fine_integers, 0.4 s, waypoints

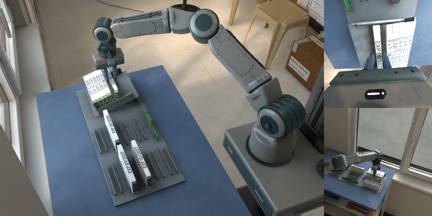R 504 -483 115, 0 -1 -100, 100 5 0, 22. Base. Camera 648 541 976, -23 -66 -71, -94 34 0
50358,-48336,11534,21607,22678,-146,2168,0,0,0

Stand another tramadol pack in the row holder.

51364,-45510,15534,21592,22679,-39,2167,23,-3,-4
